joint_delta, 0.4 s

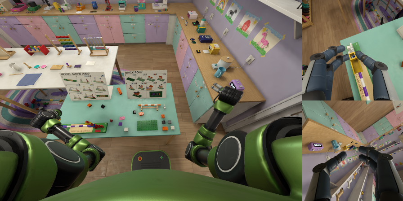R joints 31 4 134 160 92 103, 515 -472 1156, 83 -12 -54, 37 85 38, 29, tips 0 -24 146, 12 22 147, -12 22 146. L joints 56 11 99 22 -71 83, 409 716 987, 7 69 -72, 90 -35 -25, 17, tips 0 15 146, 12 -27 147, -12 -13 147. Torso joints 703. Base. Head -2 58. Camera 101 -2 1694, 53 -2 -85, -4 -100 0

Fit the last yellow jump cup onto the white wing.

R500500500500500500499t500499499i500500500m500500500 L530523475529481459485t500494498i500500500m500510496 B500500500 E499500
